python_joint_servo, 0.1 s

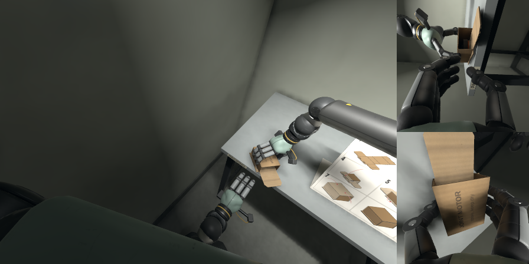R joints 81 34 -102 75 -67 14 19, 564 -171 42, -13 29 -95, -37 87 32, 85, tips 0 -54 144, 23 49 146, 0 49 147, -23 49 146. L joints -10 12 -61 96 37 7 3, 430 -95 41, 90 -43 -4, -4 2 -100, 13, tips 0 16 144, 23 -14 146, 0 -14 146, -23 -14 146. Torso joints 787. Base. Camera 127 20 688, 60 18 -78, 28 -96 0
right.servo_j([1.418, 0.591, -1.773, 1.315, -1.162, 0.253, 0.335])
right.gripper.move(0.085)
right.move_thumb(0.000, -0.054, 0.144)
right.move_index(0.023, 0.049, 0.146)
right.move_middle(0.000, 0.049, 0.147)
right.move_ring(-0.023, 0.049, 0.146)
left.servo_j([-0.182, 0.205, -1.067, 1.681, 0.642, 0.121, 0.048])
left.gripper.move(0.013)
left.move_thumb(0.000, 0.016, 0.144)
left.move_index(0.023, -0.014, 0.146)
left.move_middle(0.000, -0.014, 0.146)
left.move_ring(-0.023, -0.014, 0.146)
torso.move(0.787)
base.move(0.000, 0.000, 0.000)

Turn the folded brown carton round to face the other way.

right.servo_j([1.362, 0.663, -1.681, 1.405, -1.113, 0.134, 0.670])
right.gripper.move(0.071)
right.move_thumb(0.000, -0.022, 0.141)
right.move_index(0.023, 0.033, 0.146)
right.move_middle(0.000, 0.032, 0.146)
right.move_ring(-0.023, 0.032, 0.146)
left.move_thumb(0.000, 0.015, 0.144)
left.move_ring(-0.023, -0.013, 0.146)
